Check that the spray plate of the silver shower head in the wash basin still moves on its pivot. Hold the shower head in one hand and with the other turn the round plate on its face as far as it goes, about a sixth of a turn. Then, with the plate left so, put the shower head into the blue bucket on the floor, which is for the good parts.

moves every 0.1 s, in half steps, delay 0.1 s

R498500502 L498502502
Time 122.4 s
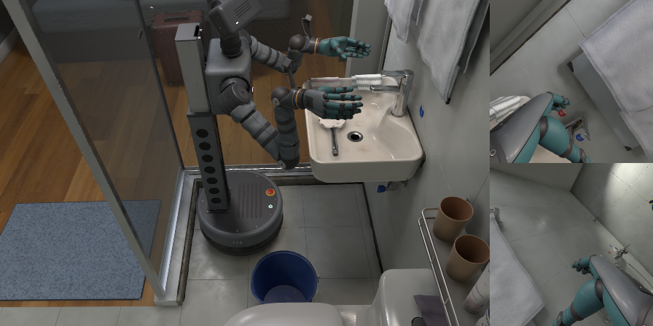C546 R559679481600495500498462408096t515488623i521606624m504606625r487607622l472604602e515759501 L581708578557498418418492443096t515512623i521394624m504394625r487393622l472396602e526762642

Lt507496501i500497499m500499500
Lt537474501i501491496m500491499r500496499
Lt558443487i503475486m500478495r499487495l497496497
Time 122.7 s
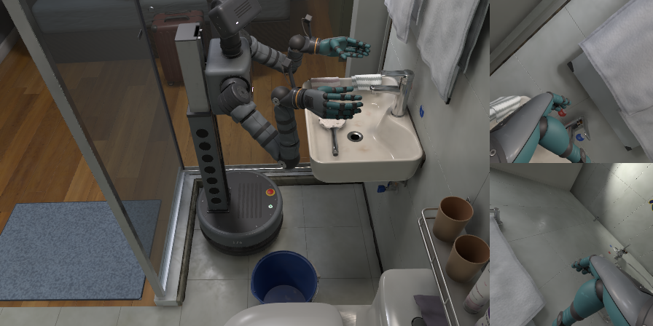C546 R559679481600495500498462408096t515488623i521606624m504606625r487607622l472604602e515759501 L581708578557498418418492443096t516511623i521394624m504394625r487393622l472396602e526762642

Lt550418467i505470479m500461483r497472485l494491493
Lt510412453i505470475m500465479r496469480l490484486
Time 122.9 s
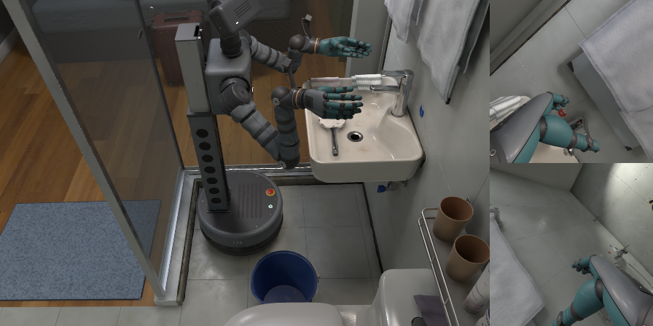C546 R559679481600495500498462408096t515488623i521606624m504606625r487607622l472604602e515759501 L581708578557498418418492443089t552489624i522385620m504384624r487388620l471395602e526762642

Lt486438464i503484485m501478483r496479484l491484485
Lt480468480i501495495m501491491l494492492
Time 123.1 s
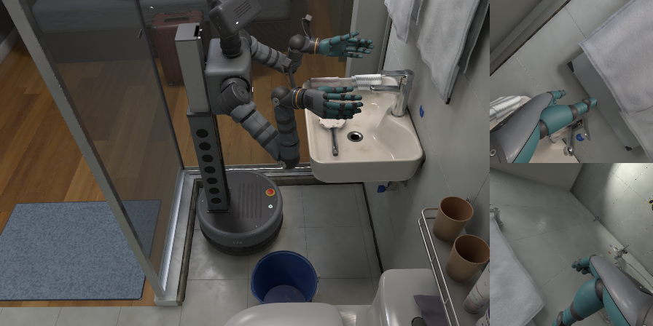C546 R559679481600495500498462408096t515488623i521606624m504606625r487607622l472604602e515759501 L581708578557498418418492443055t579430595i525365606m504356611r485366608l467389598e526762642

Lt489490495i499502502m500499499r499498498
Lt495506506i493527521m499521515r500511509l499501500
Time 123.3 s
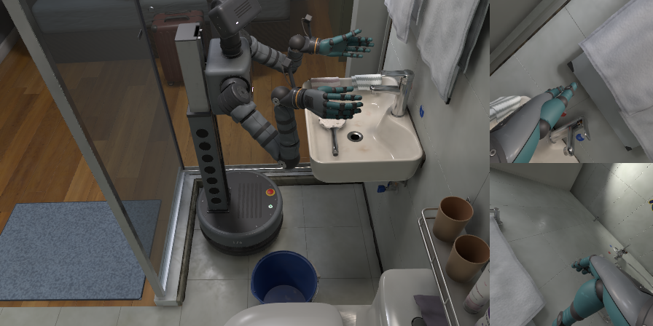C546 R559679481600495500498462408096t515488623i521606624m504606625r487607622l472604602e515759501 L581708578557498418418492443033t563401577i527358600m505348603r483358601l462381590e526762642

Lt492521512i490559528m499575519r503553521l502523512
Lt482535511i492580520m501601485r506591498l510562505
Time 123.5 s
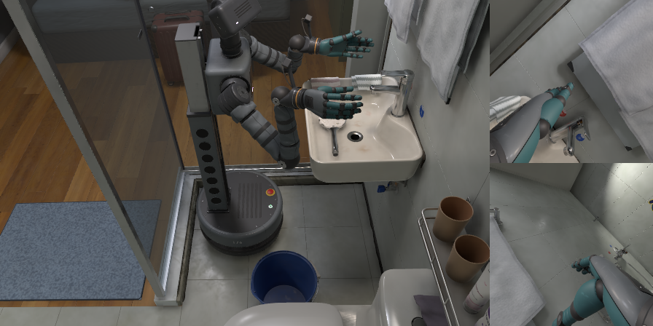C546 R559679481600495500498462408096t515488623i521606624m504606625r487607622l472604602e515759501 L581708578557498418418492443026t560400578i524365607m504353608r483360603l461383592e526762642

Lt468542500i497562506m503580455r507585458l515575476
Lt466542496i501534498m502535454r504548450l512552458
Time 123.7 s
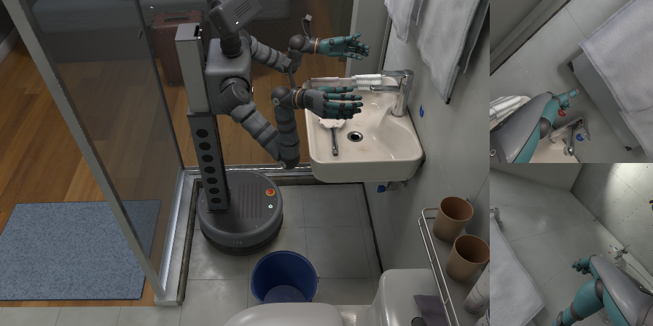C546 R559679481600495500498462408096t515488623i521606624m504606625r487607622l472604602e515759501 L581708578557498418418492443000t557412586i516413628m504422621r486413620l466410605e526762642

R498502502 Lt469542496i500512498l508517464
Lt471542491i500507498r500501491l503501484
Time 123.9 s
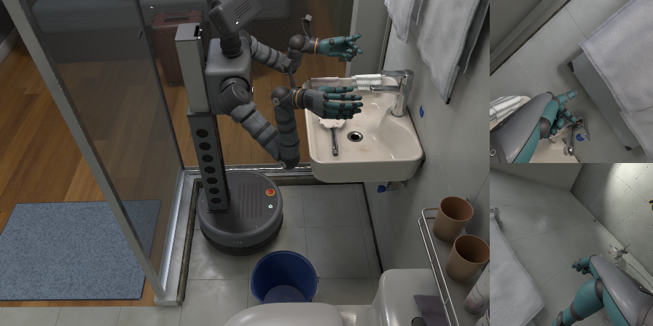C546 R559679481600495500498462408096t515488623i521606624m504606625r487607622l472604602e515759501 L581708578557498418418492443000t553413589i516440627m506456580r490459578l475460576e526762642

Lt474541491i499507498r500500495l501499494
R498502502498498500500t500506501i500494501m500494500r500494500l500496502 L498500500502500498500t473542490i499506498
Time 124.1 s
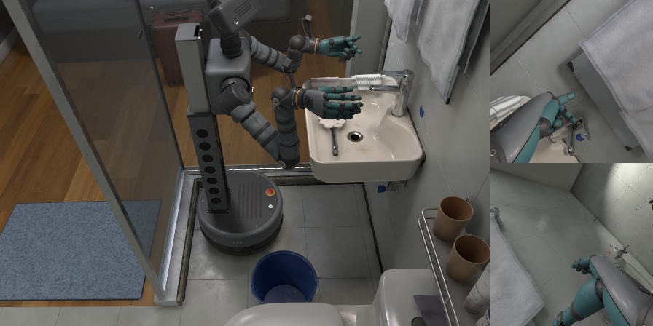C546 R559679481600495499498462408096t515488623i521606624m504606625r487607622l472604602e515759501 L581708578557498418418492443000t552413590i515440628m506457575r490460570l478462562e526762642

R497506503495496503500t500511501i500489501m500488500r500488500l500491504 L499500496506502499500t485543485i498503499r500500497
R499510506491492506500t500511501i500488501m500488500r500488500 L498498491510504500500t493533494i498501499
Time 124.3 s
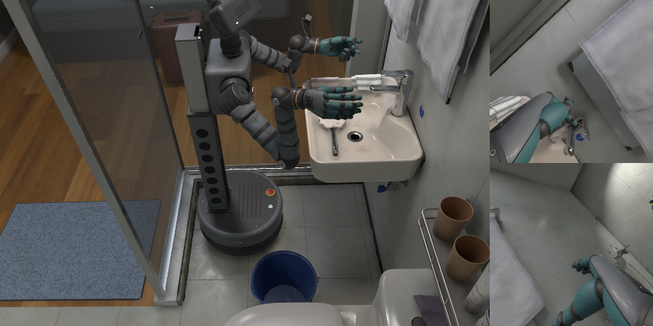C546 R559679481600495500498461408096t515489623i521604625m504605625r487605622l472603603e515759501 L581708578557499418418493443000t533421586i517449625m506457575r490460567l478461560e526761642

R500514510484488507500t500512500i500488500m500488500r500488500 L499496485516504499500t494515499i497497501
R501520513479484510500t500512500i500489500m500488500r500488500l501494503 L500496482523506499500t494513500i496493502
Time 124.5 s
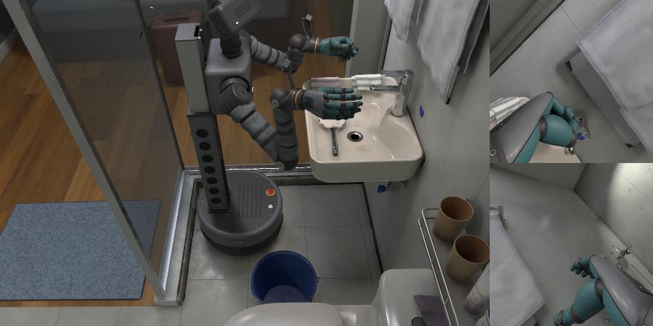C546 R559680482600498503502458409082t515498624i521595626m504596625r488596622l472597606e514760500 L581708577556502417417495444000t531443581i519460621m506457575r490460566l478461559e527760642

R501524515477480513500t500512500i500489500m500488500r500488500l501490503 L499496477529508500500t494513501i495491503
R501524516476478515500t500507500i500498500m500498500r500494500 L497496477531508500500i495489503
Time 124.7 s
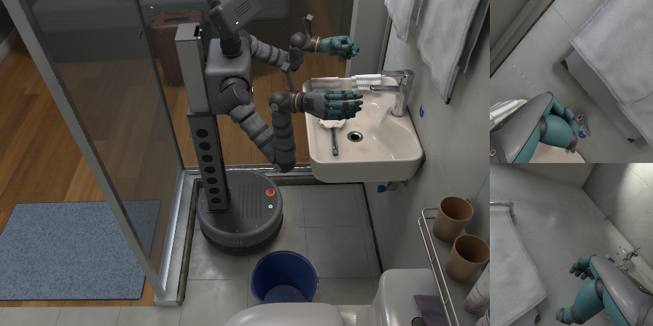C546 R559682483600502509509451413068t515505624i521588626m504589625r488589622l472595607e510761498 L581708575554509416416500446000t531445581i519464620m506457575r490460566l478461559e529757641

R500524518476478515500t501521498i500490499m500495499r500496500l500492501 L496496479531508498500t494513502i494486504
R500524520475478513500t500502500i500497500m500497500 L496498481531508498500t494514502i494486504
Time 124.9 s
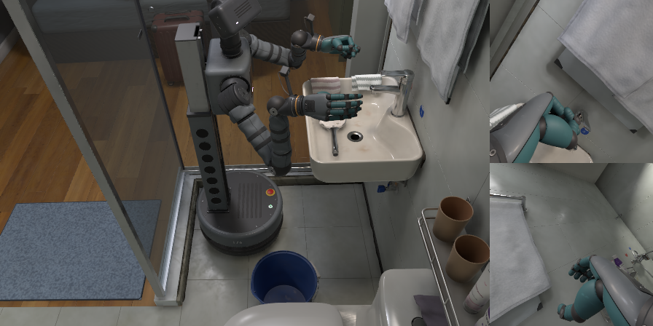C546 R559685485598509517519445419057t515511624i521583626m504583625r488582622l473587609e507762496 L581708572552519416415506448000t531445581i520469617m506457575r490460566l478461559e532753641

R499526522475478513500t501511498i500492499m500494499 L495500483531508500500t495514502i493483505e520458500
R499526522476478515500t499492500i500502500m500499500 L494502482530508502500i494489503e518458500
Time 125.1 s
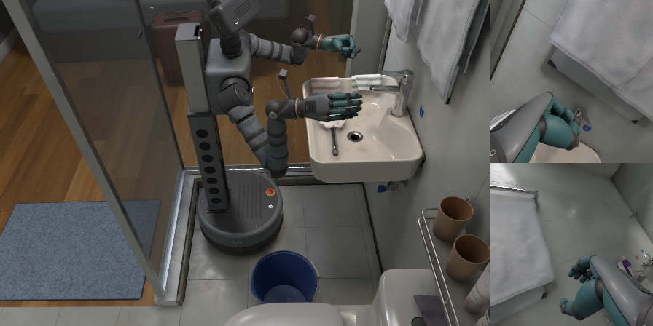C546 R560688488596516524529439426044t516521624i521578625m504581625r488581622l473584609e503763494 L581708570549528418413513452000t530450583i519463618m506457575r490460566l478461559e534749641

R499526524476478515500 L495504487530508502500t498503500i495493501e516458499
R499526526476478515500 L492504488530508502500t498500499i495494502
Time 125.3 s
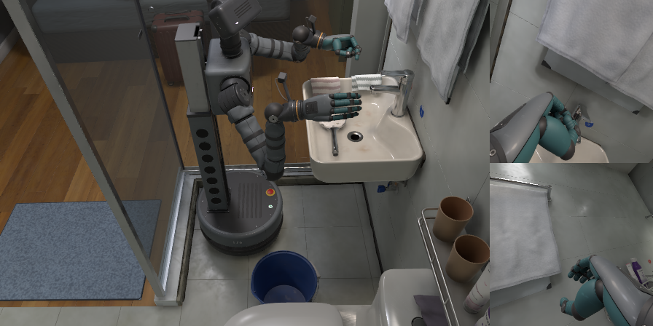C546 R560691490592524530538434435042t516521623i521577625m504579625r488581622l472583609e500763492 L580708568547538420412517457000t526458583i518453621m506457575r490460566l478461559e536744641

R499528526476478517500t500497501 L494506491528508504500t497499498i496497500
R500530527476478517500 L491506492528510504500
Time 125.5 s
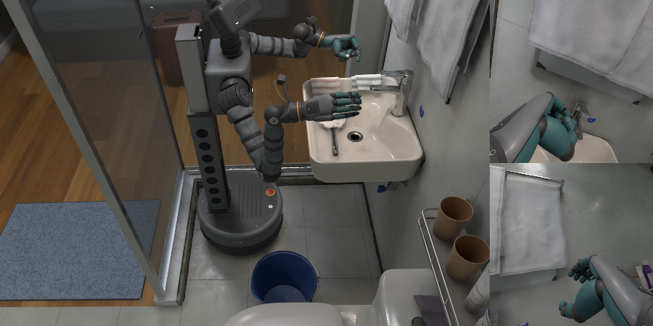C546 R560694493588533535547431445051t515514624i521580625m504580625r488581622l472583609e498763490 L579709566544547424410521462000t525459583i517449622m506457575r490460566l478461559e537740640

R500530527478478518500 L491508494530510504500t498499499
R502530527478478518500 L491508494530510504500
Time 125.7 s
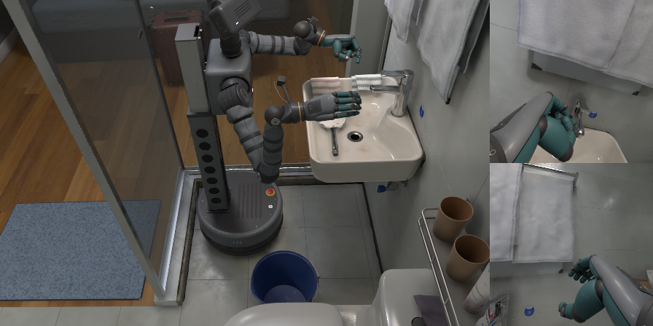C546 R560698496582542538556430455052t515513624i521580625m504580625r488581622l472583609e496762488 L579710565540556428409524467000t524458582i517448622m506457575r490460566l478461559e539737640

R502532527477478520500 L491508496529508506500t499499499i496500500
R504534531477478520500 L490510500529508506500
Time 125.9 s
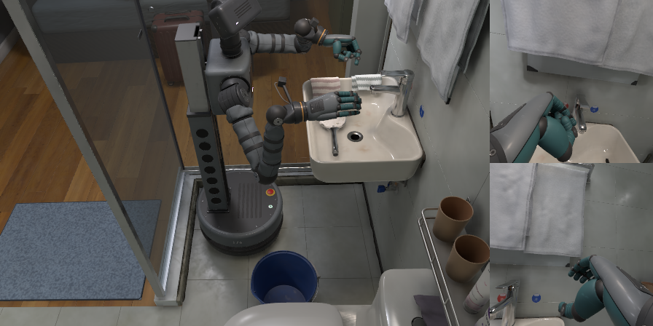C546 R560701499576551541564431466052t515513625i521580625m504580625r488581622l472583609e495760486 L578711565537565433407526474000t523457581i517448622m506457575r490460566l478461559e539733639

R503536533479480520500 L489510502529510506500
R503538535479482522500 L489512502529510508500t499499500
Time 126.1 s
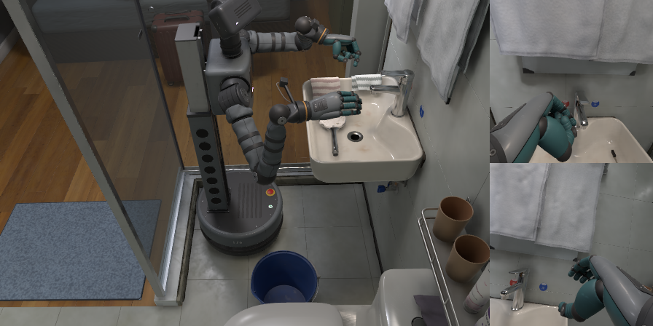C546 R560705502568560542572434478052t515513625i521580625m504580625r488581622l472583609e494758483 L577712565533573440406526479000t522457581i517447623m506457575r490460566l478461559e540730638

R503540535479482524500 L489510504529510508500
R504542538480482524500 L489510504527510508500e502462498
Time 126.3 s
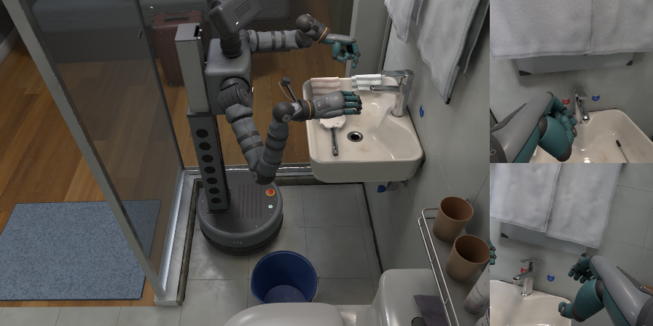C546 R561710506559569542579439488052t515513625i521580625m504580625r488581622l472583609e493755482 L576714565529580447404525486000t522457581i517447623m506457575r490460566l478461559e541727637

R503546542482484525500 L489510506523510509500e502458509
R504550548482486527500e504486489 L491508506519506508500e500462510
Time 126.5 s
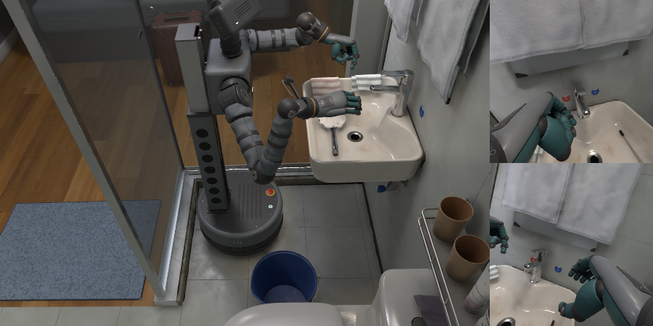C546 R561715510549577540585447498052t515513625i521580625m504580625r488581622l472583609e493752480 L574715565525586455403524492000t521456581i517447623m506457575r490460566l478461559e541723637

R506554550480488526500e511470488 L493506505513504505500e499472506
R505558554480492528500 L495502503508504502500
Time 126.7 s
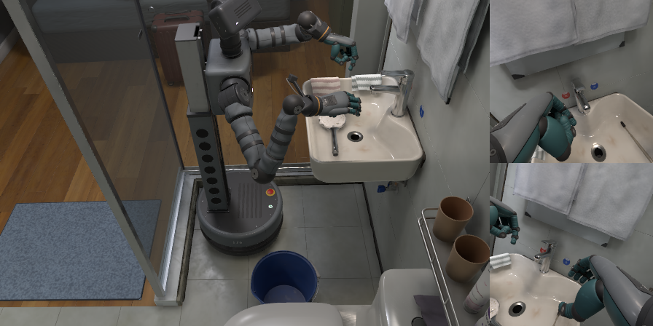C546 R561721515539584537590456506052t515513625i521580625m504580625r488581622l472583609e494750479 L573716566521590461402521497000t521456581i517447623m506457575r490460566l478461559e541719638

R504568558482498529500 L497502503504502501500e498488510
R505572562482502527500 Le498488510
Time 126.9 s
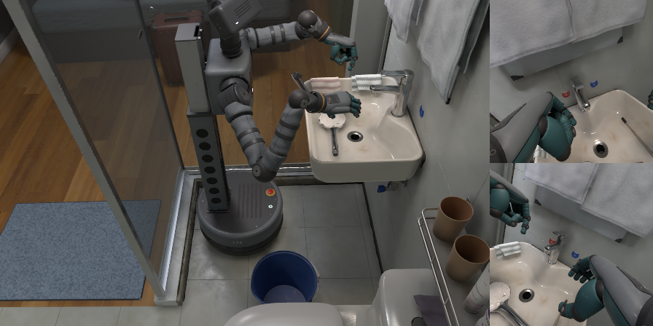C546 R562727520528591531594467513052t515513625i521580625m504580625r488581622l472583609e495746477 L573716567519591464402520499000t521456581i517447623m506457575r490460566l478461559e541717638

R506576569482506527500
R505578571482514525500
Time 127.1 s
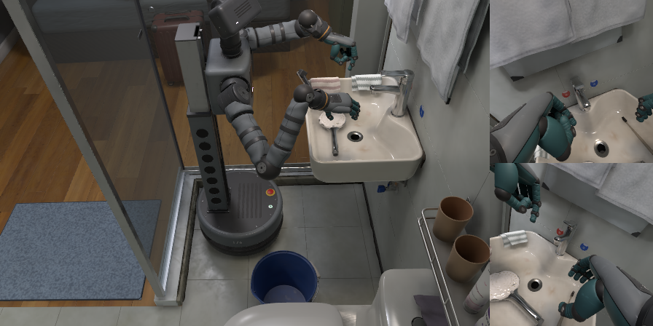C546 R562735527518595525597478514052t515513625i521580625m504580625r488581622l472583609e499745478 L573716567519592465402520499000t521456581i517447623m506457575r490460566l478461559e541716639

R504580570483518521500
R502576566485520515500e551506541
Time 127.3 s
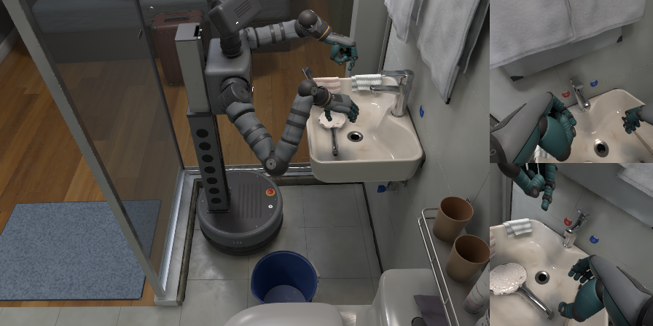C546 R563744534509598518599489510052t515513625i521580625m504580625r488581622l472583609e506745482 L573716567519592465402520499000t521456581i517447623m506457575r490460566l478461559e541716639

R502568558485520511500e542492531
R501552543490516508500e533490525
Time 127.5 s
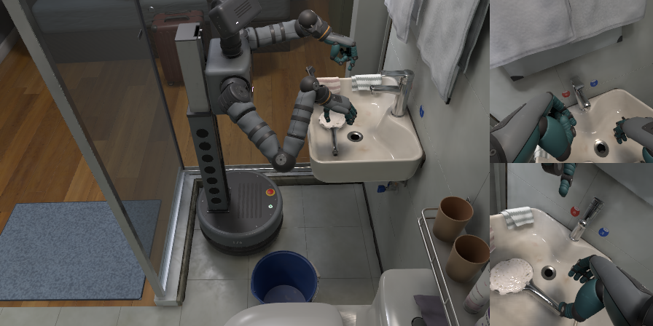C546 R563753541504599511600496503052t515513625i521580625m504580625r488581622l472583609e511746487 L573716567519592465402520499000t521456581i517447623m506457575r490460566l478461559e541716639

R500536529493510505500e524494520
R499520516496506501500e514498511
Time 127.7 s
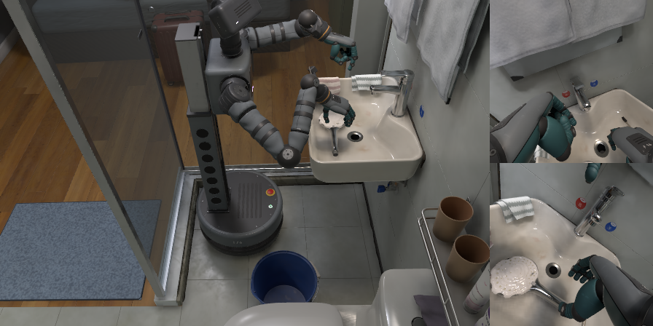C546 R563758546501600507600499496052t515513625i521580625m504580625r488581622l472583609e515745490 L573716567519592465402520499000t521456581i517447623m506457575r490460566l478461559e541716639

hold
R498502502
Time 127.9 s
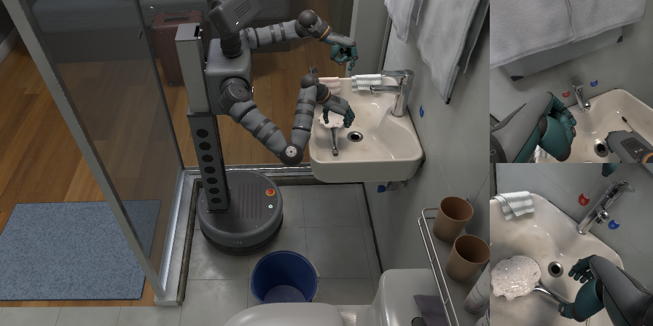C546 R564761548501600505600500494052t515513625i521580625m504580625r488581622l472583609e517745491 L573716567519592465402520499000t521456581i517447623m506457575r490460566l478461559e541716639

hold
hold
hold
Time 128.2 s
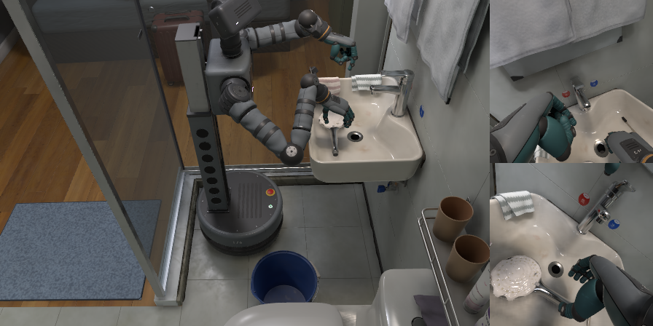C546 R564761548501600505600499494052t515513625i521580625m504580625r488581622l472583609e517745491 L573716567519592465402520499000t521456581i517447623m506457575r490460566l478461559e541716639

L498502502
R498502502 L496504501
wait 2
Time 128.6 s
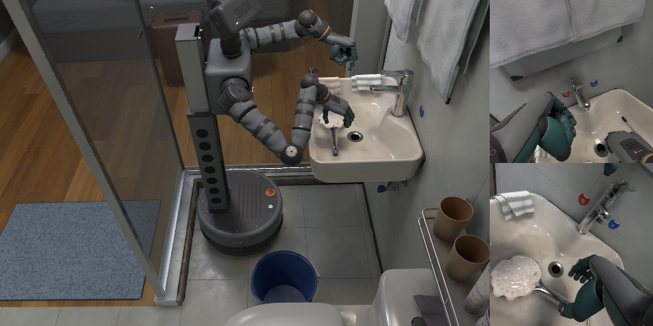C546 R564761548501600505600499494052t515513625i521580625m504580625r488581622l472583609e517745491 L573716567519591464402520499000t521456581i517447623m506457575r490460566l478461559e541716639

R498504502t500501499r500499500 L498500502
R496514499t500505499i500495500m500496500r500495500l500496500
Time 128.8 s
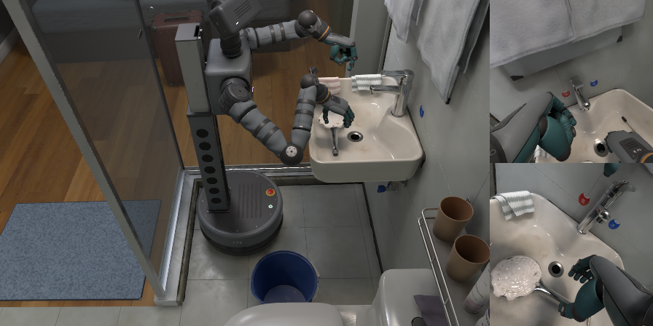C546 R563761548501600505600499494052t515513625i521580625m504580625r488581622l472583609e517745491 L573717567519592465402520499000t521456581i517447623m506457575r490460566l478461559e541716639

R496530499t500505500
R496552499m500496500l500496500
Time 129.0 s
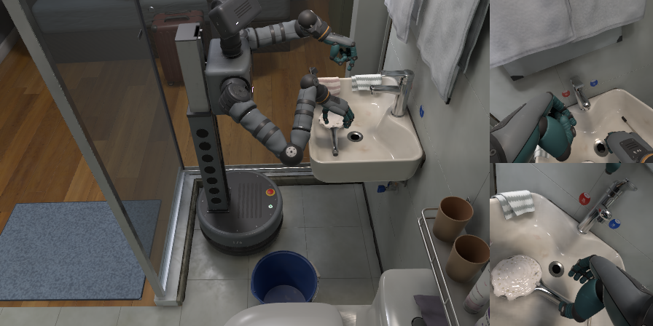C546 R563762548501600505600499494049t515515624i521579625m504580625r488579622l472582609e516745491 L573717567519592465402520499000t521456581i517447623m506457575r490460566l478461559e541716639

R497568497t501509499i500496500l500498500
R497568497t500501500i500500501
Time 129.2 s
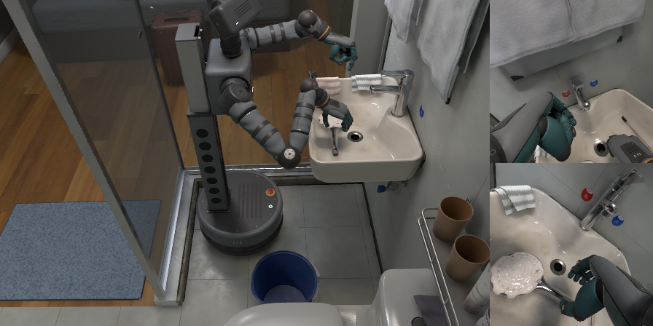C546 R563767548501600505600500494043t515518624i521575625m504576625r488576622l472579609e514748490 L573716567519592465402520499000t521456581i517447623m506457575r490460566l478461559e541716639

R498560500t500507499i500496500m500498500l500499500
R498548500t499496501i500501500m500500501
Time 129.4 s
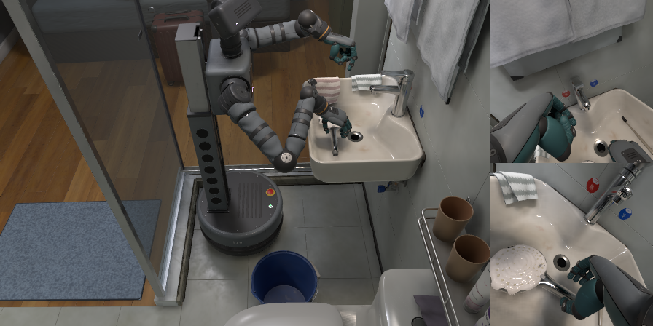C546 R563775547501600505600500494037t516522624i521574625m504576625r488576622l472578609e511751489 L573716567519592465402520499000t521456581i517447623m506457575r490460566l478461559e541716639

R498538500
R498526502
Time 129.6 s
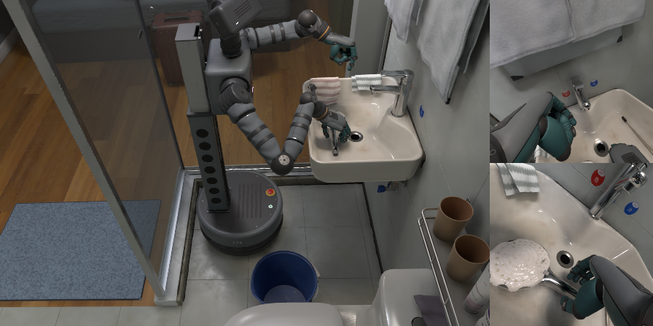C546 R563779547501600505600500494036t515523624i521573626m504575625r488576622l472578609e509753489 L573716567519592465402520499000t521456581i517447623m506457575r490460566l478461559e541716639

R498516502t500498500
hold
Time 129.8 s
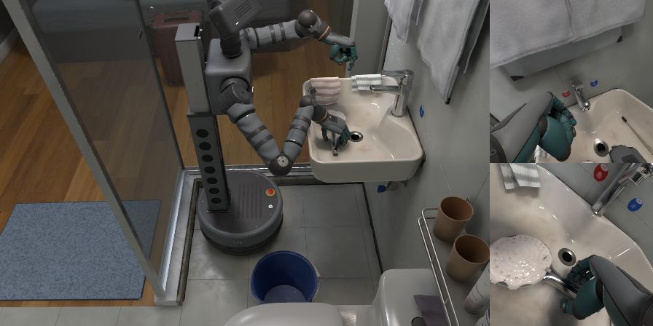C546 R563783547501600505600500494040t515520625i521574625m504576626r488576622l472578609e507754489 L573716567519592465402520499000t521456581i517447623m506457575r490460566l478461559e541716639

R498504500
hold
hold
